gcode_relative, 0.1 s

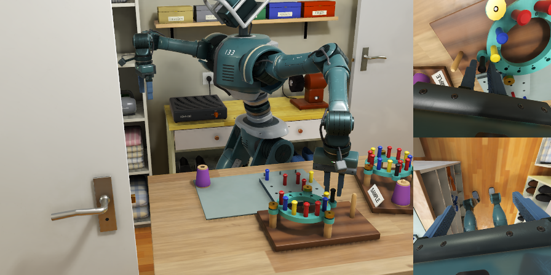R 437 -73 240, 0 0 -100, 0 -100 0, 110. L 143 741 116, -10 -10 -99, 70 -71 0, 22. Base. Camera 859 1546 673, -36 -86 -36, -92 40 -3

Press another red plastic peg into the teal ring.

T2 G91 G1 X0.0 Y-0.2 Z4.0
